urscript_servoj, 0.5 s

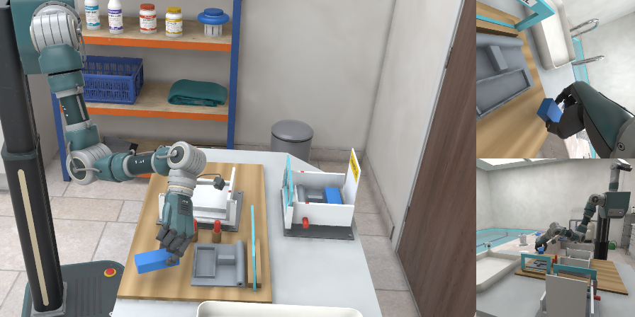R joints 8 19 42 95 -34 -95 20, 283 -604 80, -47 -7 -88, 14 -99 0, 21, tips 15 22 124, 15 71 125, 7 45 62, -10 42 56, -22 42 51. Torso joints 812. Base. Camera 190 -1514 874, 23 83 -51, 97 -24 5
servoj([0.1390, 0.3275, 0.7264, 1.6656, -0.5978, -1.6645, 0.3498])
rq_move(199)
set_thumb([0.015, 0.022, 0.124])
set_index([0.015, 0.071, 0.125])
set_middle([0.007, 0.045, 0.062])
set_ring([-0.010, 0.042, 0.056])
set_little([-0.022, 0.042, 0.051])
set_torso([0.812])
set_base([0.000, 0.000, 0.0000])

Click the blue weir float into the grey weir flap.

servoj([-0.0229, 0.3299, 0.6582, 1.8423, -0.2833, -1.4447, 0.0322])
rq_move(240)
set_thumb([0.016, 0.038, 0.120])
set_index([0.017, 0.055, 0.122])
set_middle([0.007, 0.044, 0.063])
set_ring([-0.011, 0.044, 0.056])
set_base([0.000, 0.000, 0.0002])
